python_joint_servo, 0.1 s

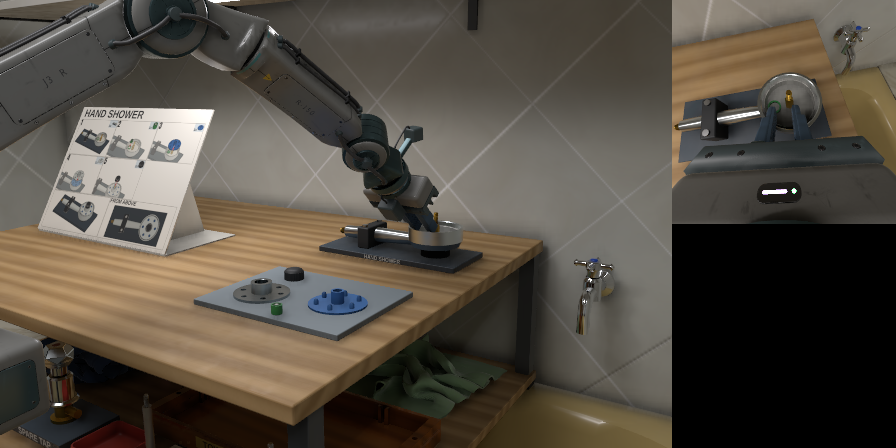R joints 27 54 2 71 45 14 123, 793 -303 70, 70 -12 -70, -18 -98 0, 22. Torso joints 502. Base. Camera -237 -764 329, 83 51 -22, 52 -85 -2
arm.servo_j([0.469, 0.951, 0.042, 1.246, 0.789, 0.238, 2.155])
arm.gripper.move(0.022)
torso.move(0.502)
base.move(0.000, 0.000, 0.000)

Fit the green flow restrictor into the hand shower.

arm.servo_j([0.497, 0.895, 0.103, 1.369, 0.793, 0.207, 2.098])
arm.gripper.move(0.023)
base.move(0.000, 0.000, -0.001)
